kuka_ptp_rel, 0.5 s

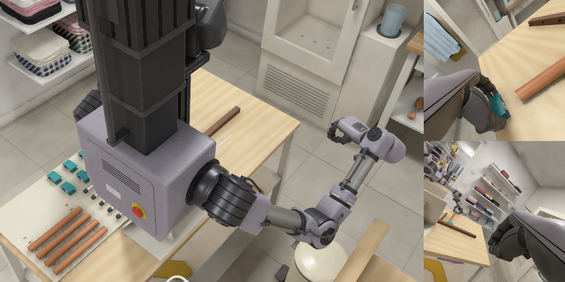R joints 39 27 88 87 -90 -49, 601 -250 1142, 17 47 -87, 29 82 50, 0, tips 13 42 124, 21 52 125, 5 51 125, -12 41 60, -27 38 55. L joints 24 34 50 54 -44 -34, 547 571 817, 6 -2 -100, -100 3 -6, 47, tips 16 -16 124, 23 -78 126, 5 -77 125, -12 -43 57, -27 -39 52. Torso joints 533. Base. Camera -519 -547 2231, 56 39 -73, 62 -79 5

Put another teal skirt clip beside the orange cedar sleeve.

L: GRIP(52.2)
L: SET_thumb({thumb_x 0.4, thumb_y 6.1, thumb_z 0.5})
L: SET_index({index_x 0.1, index_y -4.5, index_z 0.1})
L: SET_middle({middle_x 0.0, middle_y -5.3, middle_z -0.3})
